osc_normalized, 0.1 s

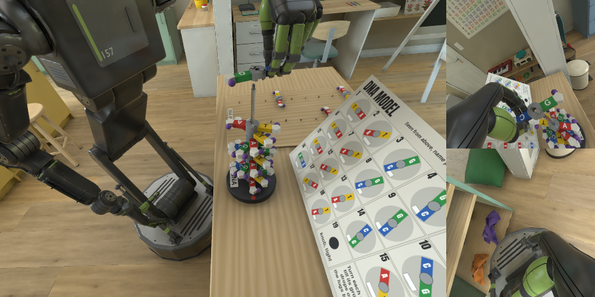R 121 -144 545, 10 87 -48, 43 -47 -77, 96, tips 15 -12 123, 21 106 124, 4 106 125, -13 107 122, -28 104 102. L 499 11 1146, -5 -6 -100, -74 68 0, 11, tips 15 -35 124, 23 -61 125, 6 -61 125, -10 -42 56, -22 -42 51. Base. Camera 620 -331 1307, -41 57 -71, 85 52 -8

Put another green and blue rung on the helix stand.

[0.000, 0.000, 0.000, 0.000, 0.000, 0.000, -1.00, 0.000, 0.000, 0.000, 0.000, 0.000, 0.000, 0.000, 0.000, 0.000, 0.000, 0.000, 0.000, 0.000, 0.000, 0.000, 0.010, -0.016, -0.003, 0.001, 0.006, 0.011, 1.00, 0.000, 0.000, 0.000, 0.000, 0.000, 0.000, 0.000, 0.000, 0.000, 0.000, 0.000, 0.000, 0.000, 0.000, 0.000, 0.000, 0.000, 0.000]
